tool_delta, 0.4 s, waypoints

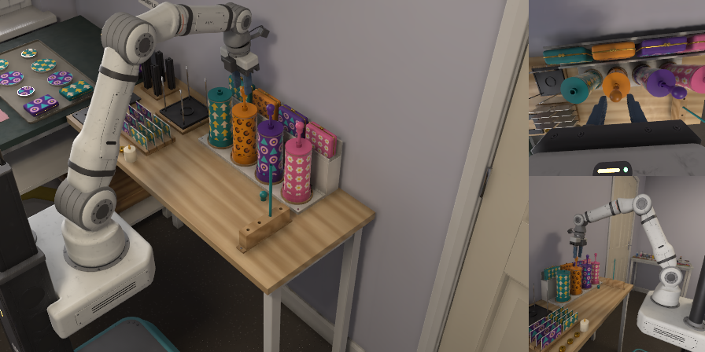R -60 1084 1628, 7 100 6, 67 0 -74, 36. Base. Camera 1359, 0 66 75, 100 0 0

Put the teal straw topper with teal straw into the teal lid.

R413532581500496499504 B500500500
